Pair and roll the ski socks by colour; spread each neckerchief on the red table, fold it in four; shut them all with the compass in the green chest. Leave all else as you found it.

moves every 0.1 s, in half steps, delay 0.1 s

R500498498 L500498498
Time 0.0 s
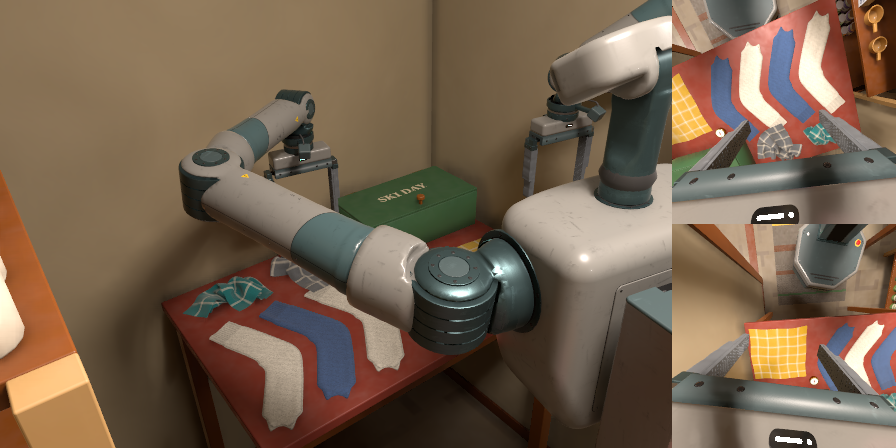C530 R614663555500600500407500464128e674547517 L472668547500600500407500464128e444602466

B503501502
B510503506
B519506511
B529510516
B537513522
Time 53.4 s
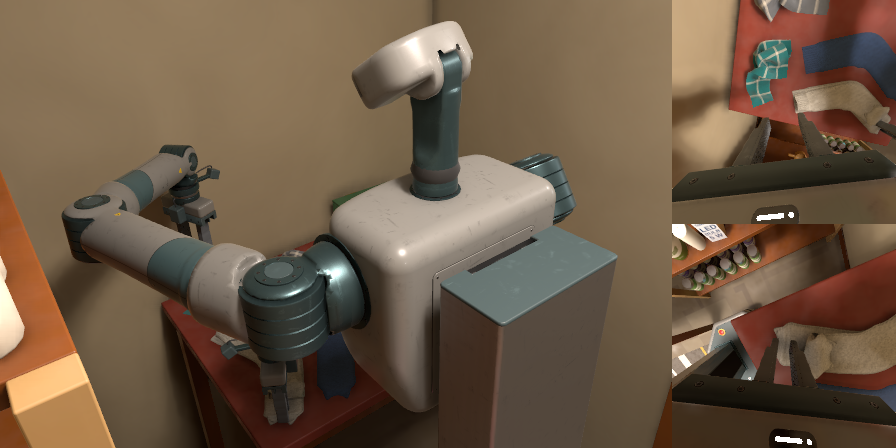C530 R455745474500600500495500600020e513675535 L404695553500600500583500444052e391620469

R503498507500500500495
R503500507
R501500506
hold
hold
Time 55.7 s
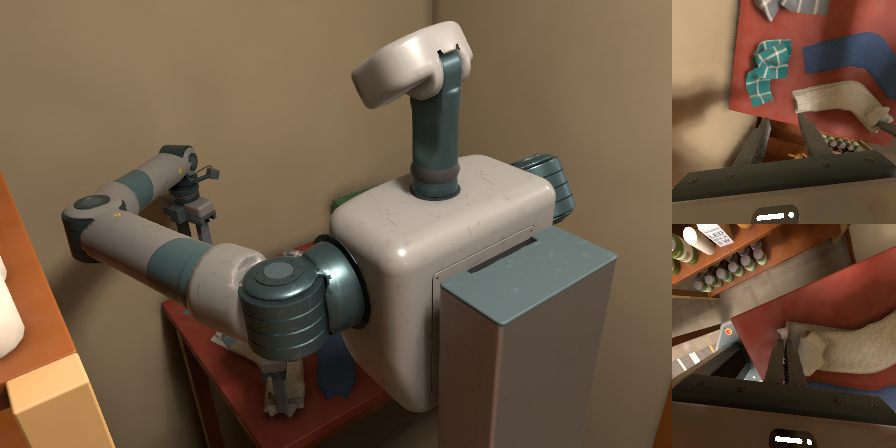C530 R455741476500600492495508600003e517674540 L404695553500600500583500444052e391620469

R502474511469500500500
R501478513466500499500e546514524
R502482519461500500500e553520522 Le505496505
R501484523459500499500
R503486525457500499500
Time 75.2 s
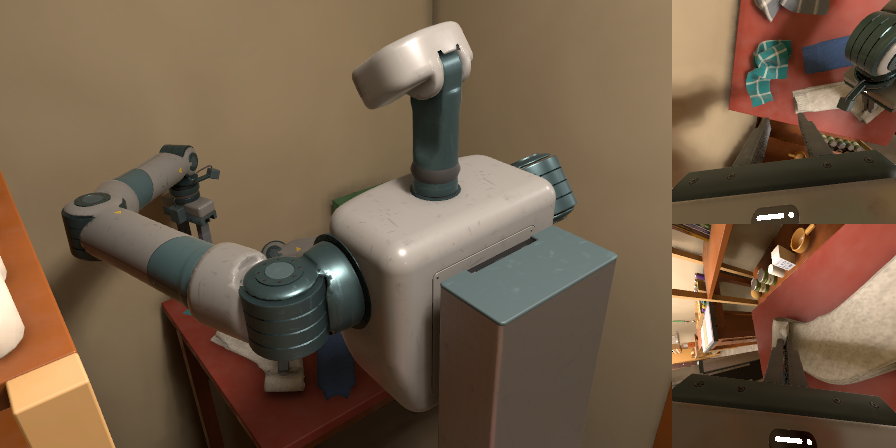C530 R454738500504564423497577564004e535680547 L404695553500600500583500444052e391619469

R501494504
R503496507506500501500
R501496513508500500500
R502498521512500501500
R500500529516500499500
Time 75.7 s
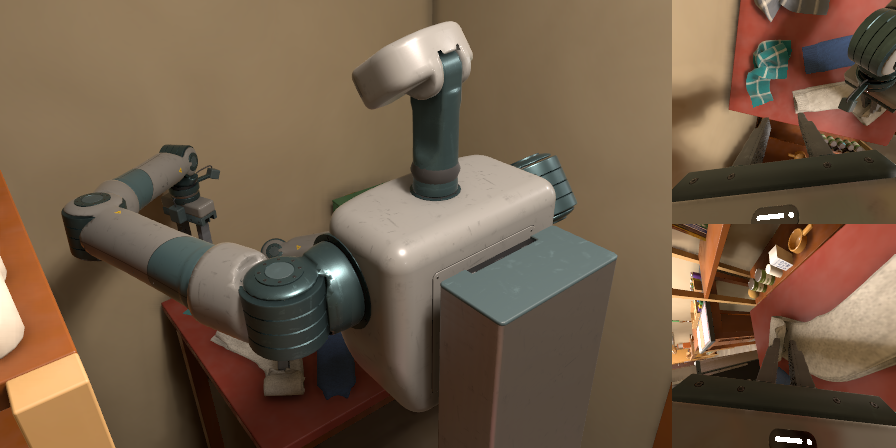C530 R454738501504567426497574567016e536679548 L404695553500600500583500444052e391619469

R501500535520500500500
R499500534522500501500
R501498531524500501508
R504490519526500502500
R506476511528500502516
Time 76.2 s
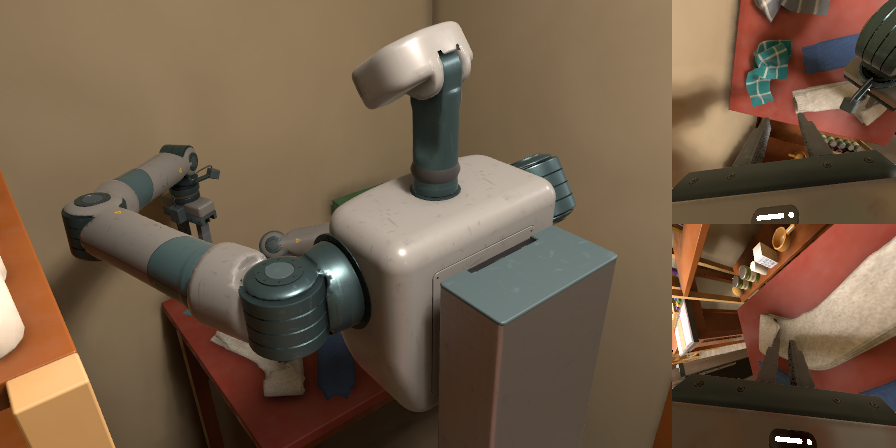C530 R453738508503576435497565576021e536675551 L404695553500600500583500444052e391619469

R505458505530500502500
R505448503532500503513
R504444501533500501500
R504450499534500501514
R504464491534500501500
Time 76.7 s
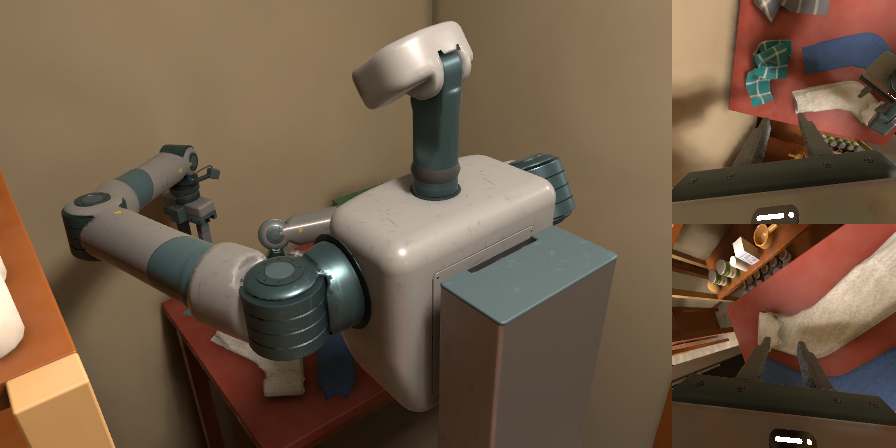C530 R454731510502588453496547588050e536667557 L404695553500600500583500444052e391619469

R502474482536500502515
R503484466536498502500
R502486453536500502513
R504490444536500502500
R504490442536500502508
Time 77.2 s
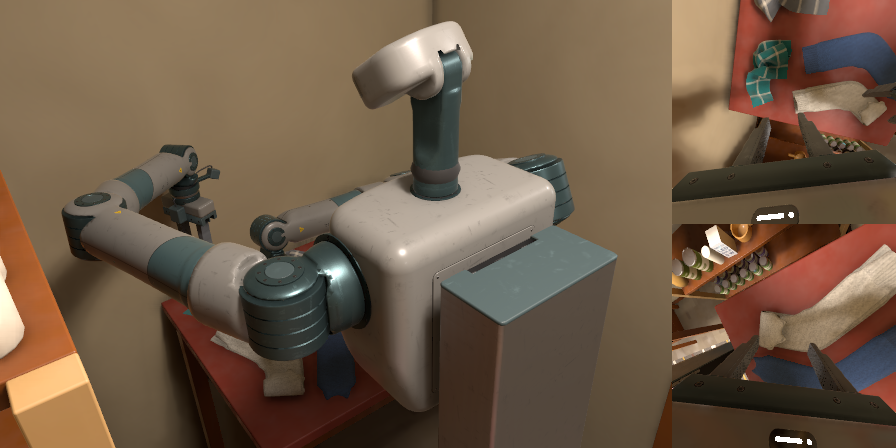C530 R454726506501597478495522597091e530660557 L404695553500600500583500444052e391619469

R506492446533500501500
R504494454527500500500
R504496470
R503496484
R503498495502500500500
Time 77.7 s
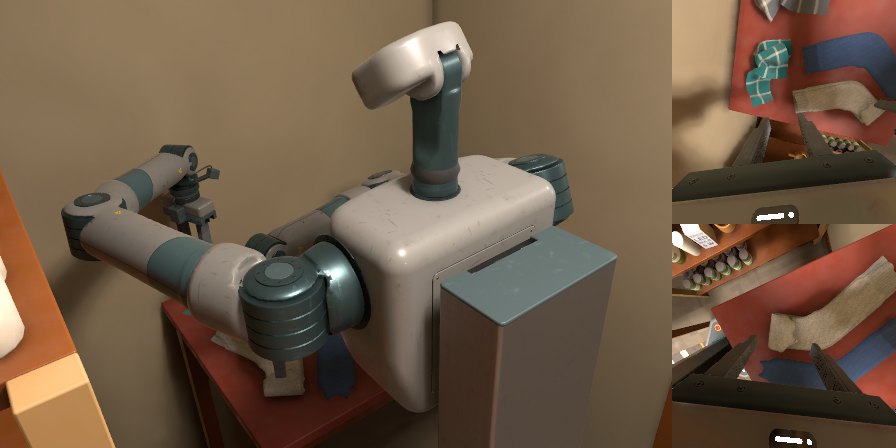C530 R455724496500600499495501600099e518657552 L404695553500600500583500444052e391619469

hold
hold
hold
R501508494502500500488
R503520488506500499472
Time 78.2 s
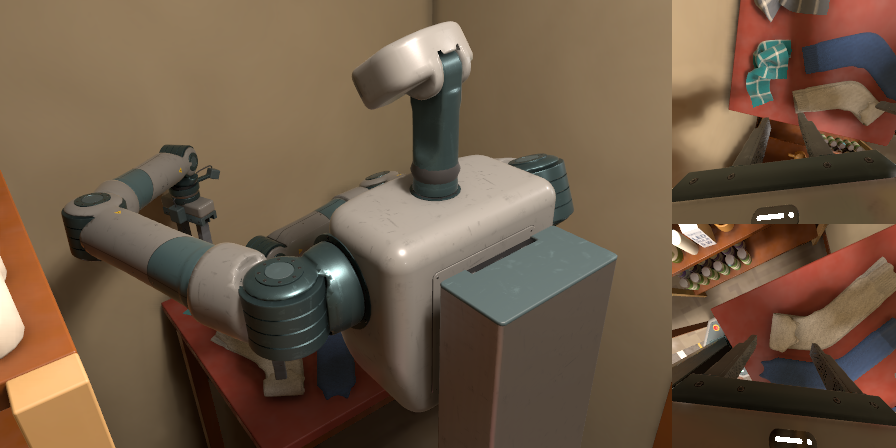C530 R455724495500600500495500600099e518657551 L404695553500600500583500444052e391619469

R502534482510500500500
R500540480514500501485
R501544478514500501500
R500544480514498501494
R501542484
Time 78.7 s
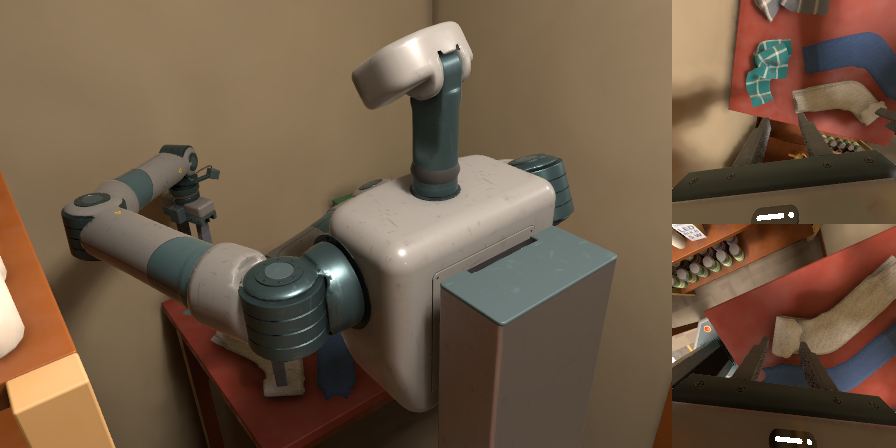C530 R454731492500600507495493600056e514660547 L404695553500600500583500444052e391619469

R501538488508500502500
R502534492
R503530495
R503528497
R502524498
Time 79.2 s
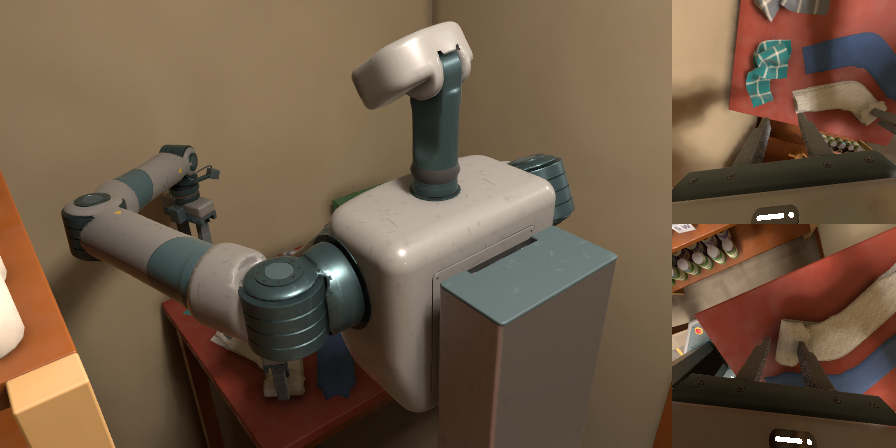C530 R454739489500599512495488599050e512665543 L404695553500600500583500444052e391619469

R502522500
R502518500
hold
hold
hold
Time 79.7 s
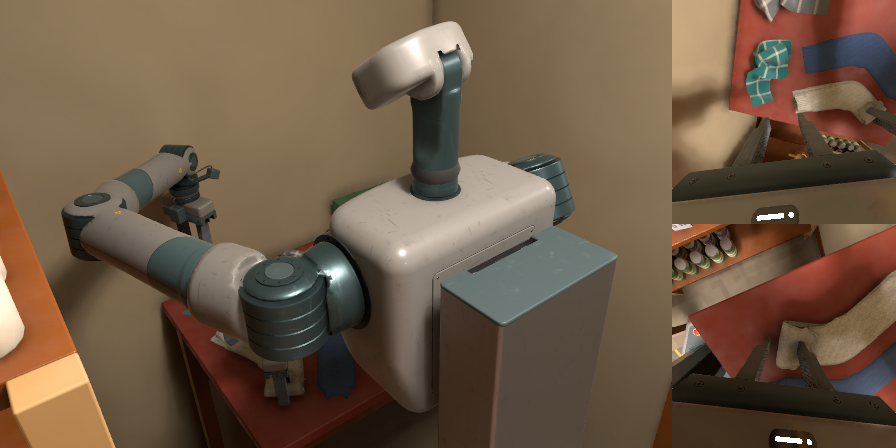C530 R454743489499599512495488599050e513667542 L404695553500600500583500444052e391619469

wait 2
R503502505500500500496
R503502507500500500492
R502502511
R502502511498500500494
R501502513
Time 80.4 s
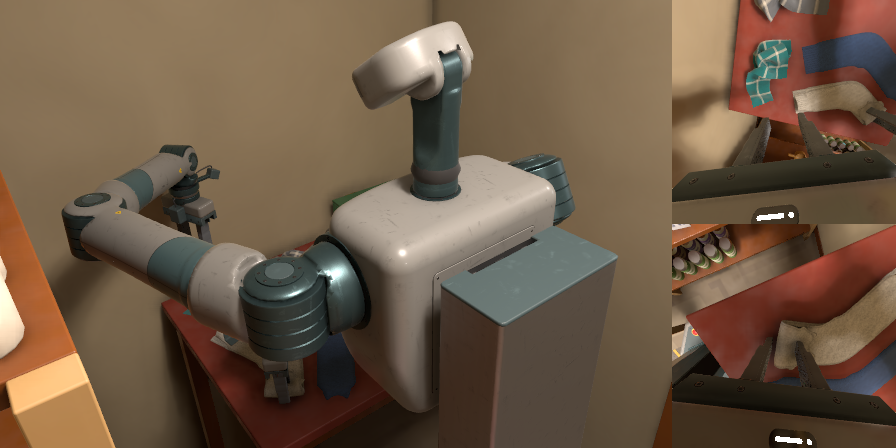C530 R454743490499599513495487599042e513666542 L404695553500600500583500444052e391619469

R502502511498500500494
R502502511498500500500
R504502509496500499495
R504502509
R505502507496500501494
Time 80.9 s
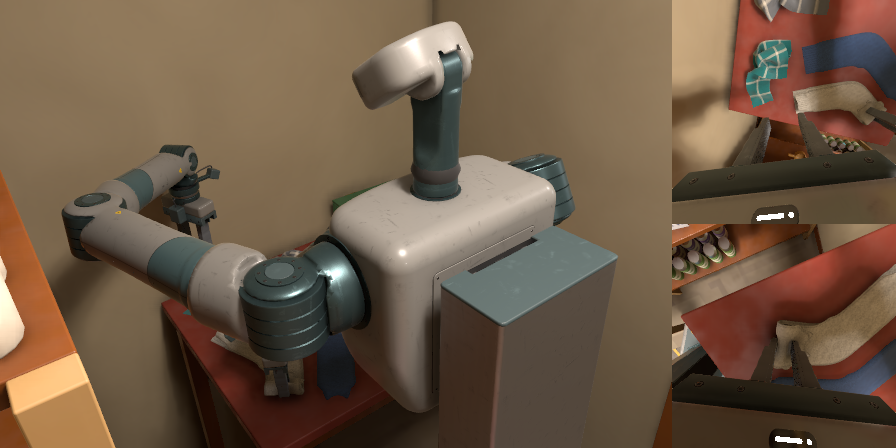C530 R454743492500599512495488599026e514666543 L404695553500600500583500444052e391619469

R502502509
R502502509498500502493
R502502509498500500500
R502502509496500499494
hold
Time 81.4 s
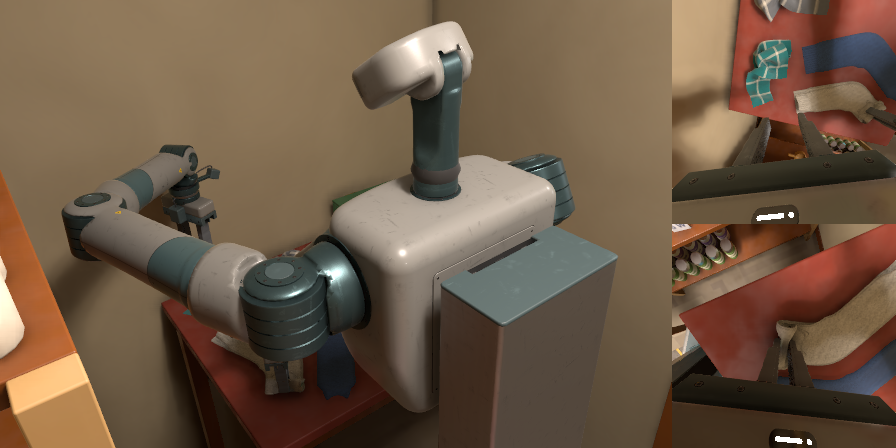C530 R454743494499600510495490599014e516666545 L404695553500600500583500444052e391619469

R503502505496500499495
R503502505498500500495
R503502503498500500500
hold
hold
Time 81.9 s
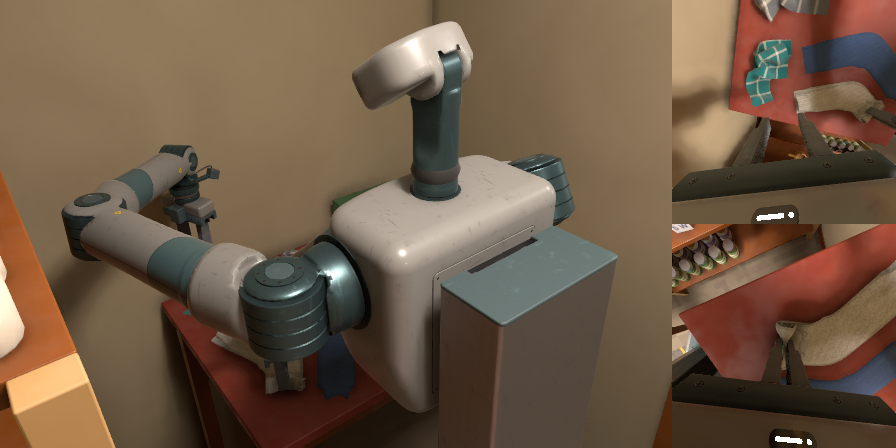C530 R454743494500600508495492600008e517666546 L404695553500600500583500444052e391619469

hold
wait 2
R503496505492500500500
R504486509486500499500
R503476513478500499500
R503468515473500500500
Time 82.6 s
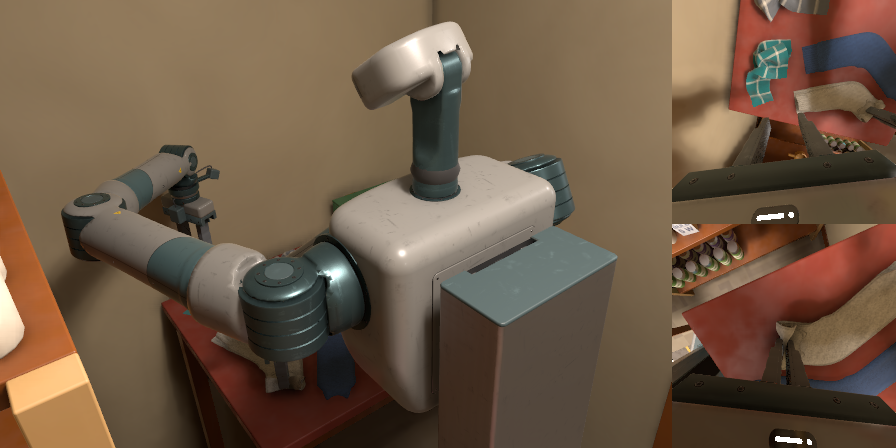C530 R454742495500600503495497600008e518666547 L404695553500600500583500444052e391619469

R501464515471500500500
R501464513471500500500
R502468511474500498500
R500474508478500499500
R501482504
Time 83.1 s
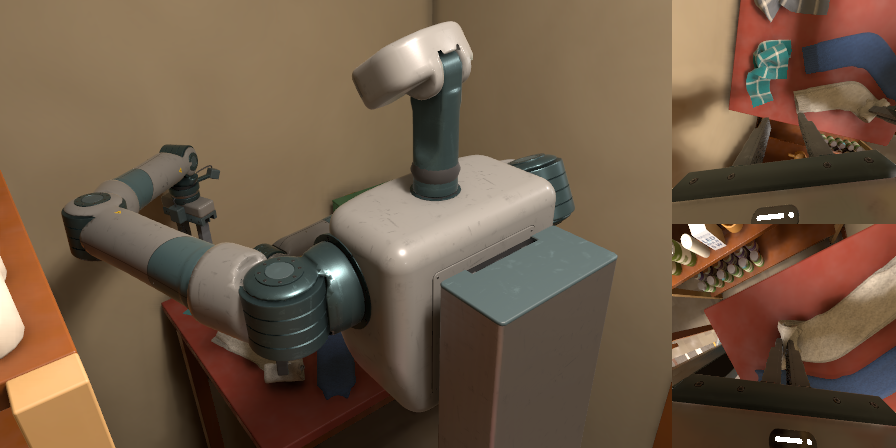C530 R454736498501599484495516599008e525664553 L404695553500600500583500444052e391619469

R502490500492500500500
hold
hold
hold
hold
R502498509488500499500
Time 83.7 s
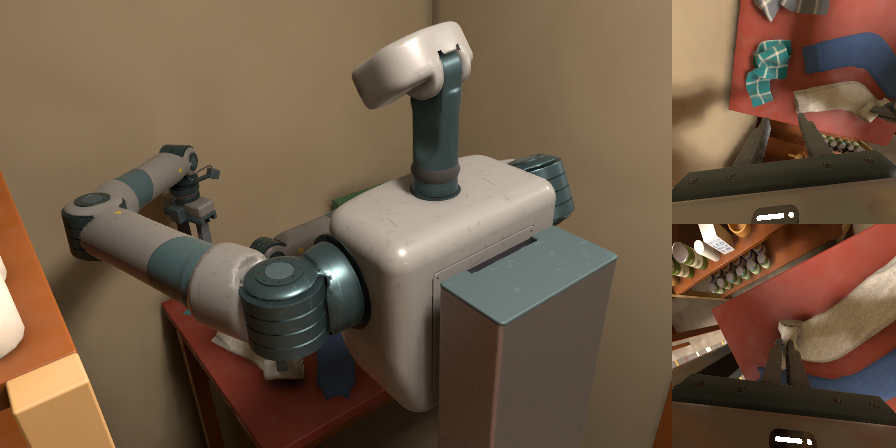C530 R454734499501598479495521598008e527664554 L404695553500600500583500444052e391619469

R502494519476500499500
R502492529462500498500
R501488533455500499500
R501490533451500498500
R500492531453500498500
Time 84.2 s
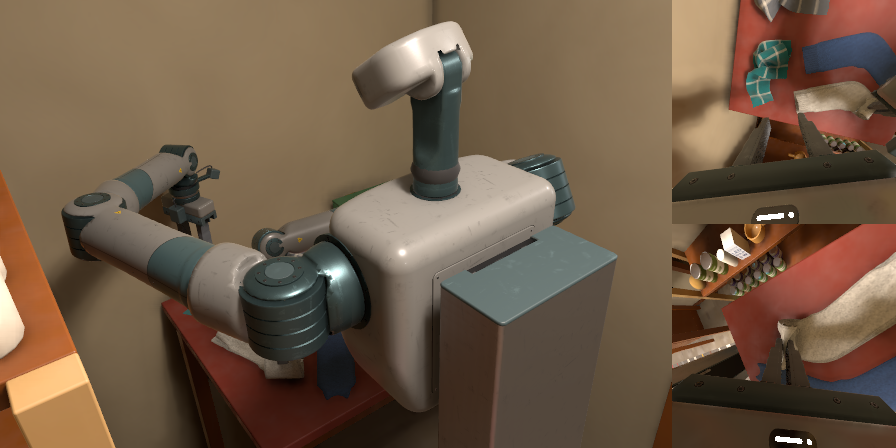C530 R454733503503591460495541591007e532666556 L404695553500600500583500444052e391619469

R500496529455500499500
R500502529459502499500
R500508527461502500500
R500512527463502500500
R501516523467500499500
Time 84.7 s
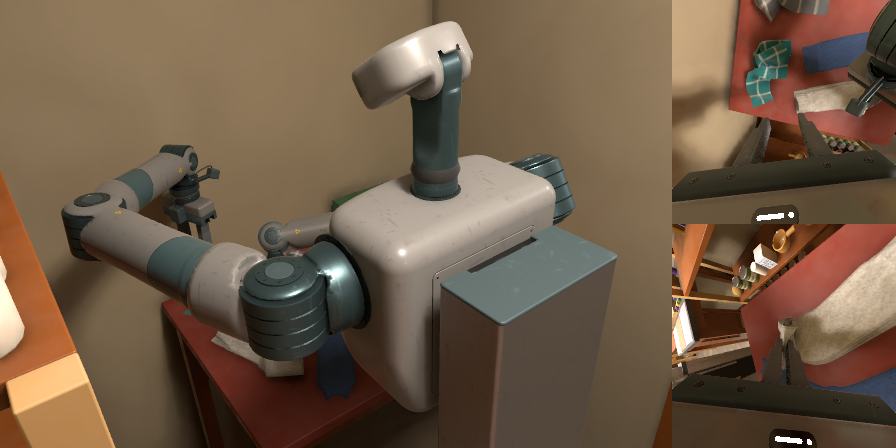C530 R453733510503575434497566575007e536671554 L404695553500600500583500444052e391619469

R501518523469500500500
R500516518474500498500
R503514515478500499500
hold
hold
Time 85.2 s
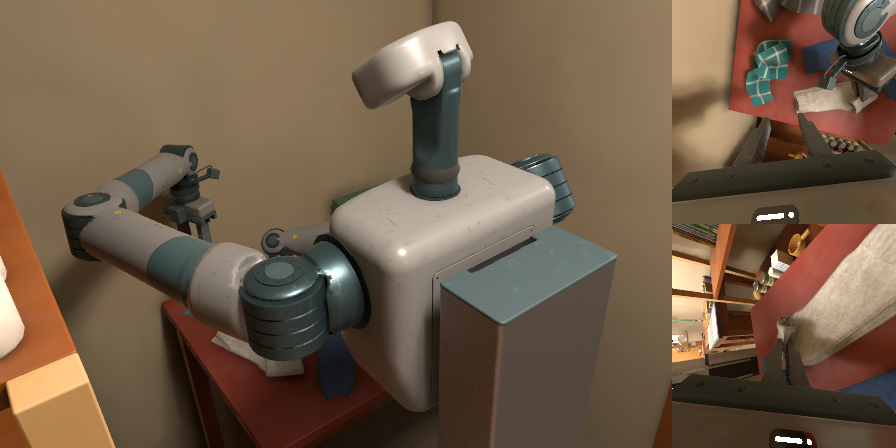C530 R453737514504560420497580560007e532675549 L404695553500600500583500444052e391619469

R502500500
hold
hold
hold
R502496498500500500507
